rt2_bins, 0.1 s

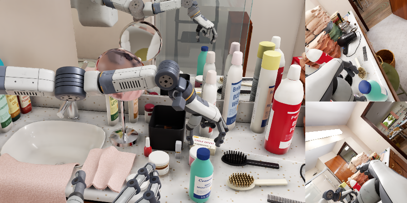R 522 -70 395, 5 100 6, 96 -6 26, 96, tips 15 -12 123, 21 106 124, 4 106 125, -13 107 122, -28 104 102. L 669 292 210, 0 0 -100, -98 -18 0, 57, tips 15 -11 124, 24 -83 125, 7 -83 125, -10 -40 66, -21 -39 60. Camera 634 -405 716, -13 86 -49, 99 15 0

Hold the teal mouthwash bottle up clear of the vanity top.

0 128 128 128 128 128 128 0 128 128 128 128 128 128 128 128 128 128 128 128 128 128 128 128 128 128 128 128 128 102 128 128 128 128 128 128 128 128 128 128 128 128 128 128 128
